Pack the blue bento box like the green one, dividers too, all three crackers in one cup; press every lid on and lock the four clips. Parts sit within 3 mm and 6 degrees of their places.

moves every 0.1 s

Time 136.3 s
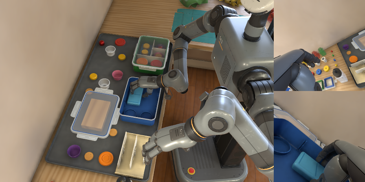C552 R503774463463592510409462518044t517516624i526577625m506577625r487540567e564746542 L523685341500600500600500507096t517513622i529394623m506393625r482393621e611698325

hold
hold
R499500501
R498500501
R498500501
hold
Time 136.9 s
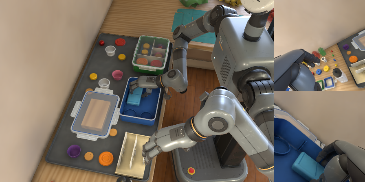C552 R503774463463592510409462518045t517516624i526577625m506577625r487540567e564745542 L523685341500600500600500507096t517513622i529394623m506393625r482393621e611698325

hold
R500500500
hold
Lm500507500r500502500
Lm500533495r502520501
Li500501500m500555474r504551488
Lm500551458r505562459
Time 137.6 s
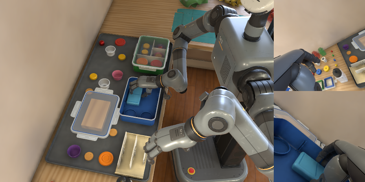C552 R503774463463592510409462518045t517516624i526577625m506577625r487540567e564745542 L522685341500600500600500507085t517513622i529394624m506428617r484418621e611698325

Lm500528462r503542450
Lm500509479
Lm500503492r500502486
Lm500500494r500501494
Lr500499495
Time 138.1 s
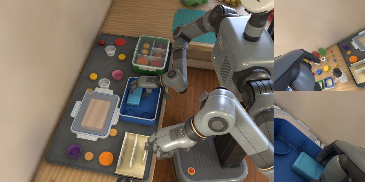C552 R503774463463592510409462518045t517516624i526577625m506577625r487540567e564745542 L522685341500600500600500507070t517513622i529395624m506457577r487461570e611698325

L499501499500499500500
L496505497502498500500e498506500
Re498498501 L492511494504495500500e494510501
L488517490505493499500e490515502
L484522490506491498500e489516502
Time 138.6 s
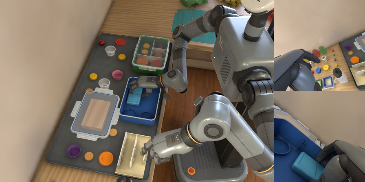C552 R503774463463592510409462518045t517516624i526577625m506577625r487540567e563745543 L519690338501600505599498513071t517513622i529395624m506456575r487459567e609702325

L479529491507489498500e483522504
L474534494507488498500e479526506
L469539501507488497500e475525508
L464543508506489496500e470527511
L461543517504490496500e465527515
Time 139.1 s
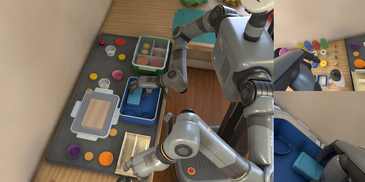C552 R503774463463592510409462518045t517516624i526577625m506577625r487540567e563745543 L507706337504598517594491532071t517513622i529395623m506456575r487459567e597714329

L459542528503491496500e462524518
L457540538501492496500e460521521
L458536546498494497500e459518524
L460530554496495498500e459514526
L464523558494497500500e461510527
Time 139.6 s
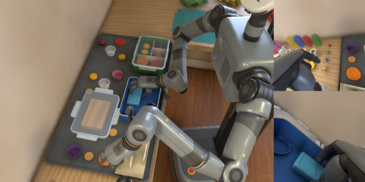C552 R503774463463592510409462518045t517516624i526577625m506577625r487540567e563745543 L485728355509598520588483545071t517513622i529395623m506456575r487459567e575725340

L468517560493499502500e464507528
L473512558492500503500
L478507554492500504500
L484504548493501505500
L489501540494501505500
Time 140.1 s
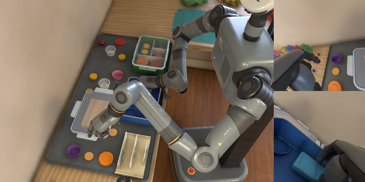C552 R502774464463592510409462518045t517516624i526577625m506577625r487540567e563745543 L469735388504600505588494548071t517513622i529395623m506456575r487459567e558726355

L492500530495501504500
L495499520497501503500
L498500510
hold
L500500500
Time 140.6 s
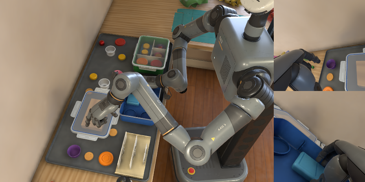C552 R503774464463592510409462518045t517516624i526577625m506577625r487540567e563745543 L466735397500600500588500547071t517513622i529395623m506456575r487459567e554726359

hold
hold
R503491500 L498506496500499500500t500498501i500502501
R506481499 L495512493500498500500i500504502
R504471501500499499500 L494515491500498500500i499506502
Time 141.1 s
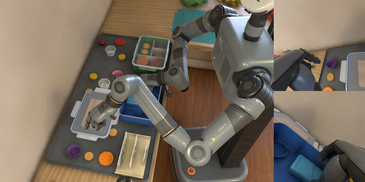C552 R504769463463592510409462518045t517516624i526577625m506577625r487540567e563745542 L465739395500600500587500549068t517511622i529397625m506456575r487459567e555726359

R500466505500498498500e493491505 L494515491500498500500t500491503i499514503m500500498r500500499
R490466517500495496500 L494515491500498500500t500494502i500503501m500501500r500501500
R480468530500492493500 L494515491500498500500t500485503i500505501m500500499r500500499
R474466538500489491500 L494515492499497501500t500499500i501492498m500500501r500500501
R471462542500487490500e507459542 L494515492499497501500t500499499i501497498
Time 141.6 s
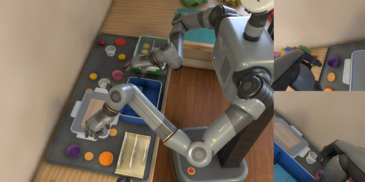C552 R495751477473596505404473504045t517516624i526577625m506577625r487540567e562734554 L461747390500600500585500552053t517501625i528405627m506456574r487460566e556728359

R470459543500486490500e508454539 L494515491500498500500
R471459542500486490500 L494515491500498500500t500499499i500503499
R471459542500486490500 L494515491500497500500t500497500
R470459542500487490500 L494515491t500496500i500504500
R472460540500488490500 L494515491500498500500t500496498i500504499
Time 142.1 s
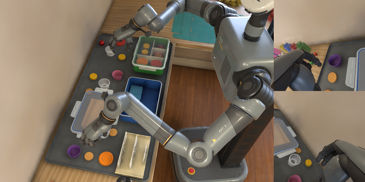C552 R480729500491600501403491479045t517516624i526577625m506577625r487540567e566712570 L458755385500600500583500556049t517498624i528408625m506456575r487460567e557730360

R475464536500488491500 L494515491500497500500t500496497i500504498
R480473527500491493500 L494515491t500495494i500505495
R487482518500494495500 L494515491500498501500t500490499i499509500m500500499r500500499e501500499
R494491510500497498500 L494515491500497501500t501478498i499522497m500500497r500500497
L494515490500497500500t500499495i500502493m500500501r500501500
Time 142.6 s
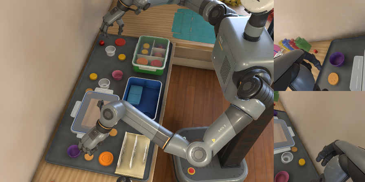C552 R472718511500600500406500467045t517516624i526577625m506577625r487540567e562703570 L454764380500600500580500560023t518481620i526427622m506456573r487460565e557730360

R500500500500500500500 L494515491500498500500i501495493m500500501r500500501
L494514492500498500500t499509495i501492494
L495515494500498500500t500501493i500500493
L495516496500498501500t500497494i500504494
L496518498t500495498i500503500
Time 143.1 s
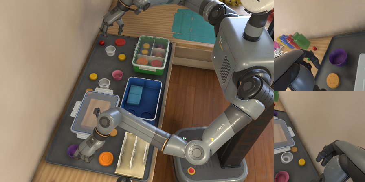C552 R472718510500600500406500467045t517516624i526577625m506577625r487540567e562703570 L452771377500600500578500563032t517487610i527421610m506456575r487460567e557732362

R501500500 L497518501t500491499i499508498m500500497r500500497
L498511502t500499498i500500498m500500501r500501500
Lt500499499i500501498m500501500r500500499
Lt500504498i501496499m500500502r500500501
Li500498500
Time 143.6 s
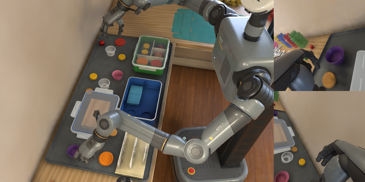C552 R473718510500600500406500467045t517516624i526577625m506577625r487540567e562703570 L451776377499600500578500563027t517484608i527423609m506456575r487460566e557733364

Lt500502499r500500501
R500500500
L500505500
L499513501500500499500
L498518503
L497517505
